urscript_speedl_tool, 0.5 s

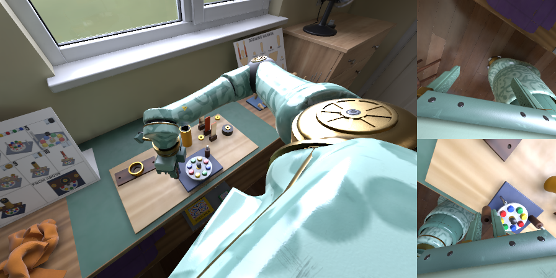R -111 478 273, -1 100 0, 10 1 100, 21. L -308 654 -216, 0 100 0, 61 0 79, 110. Base. Head -52 49. Camera 1326, 0 76 65, 100 0 0

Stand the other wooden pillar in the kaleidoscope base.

speedl(in_tool([0.006, 0.082, -0.021, -0.01, -0.01, -0.80]), a=5) # right
rq_move(230) # right
speedl(in_tool([0.000, 0.000, 0.000, 0.00, 0.00, 0.00]), a=5) # left
rq_move(0) # left
set_base([0.000, 0.000, 0.000])
set_head([0.00, 0.00])
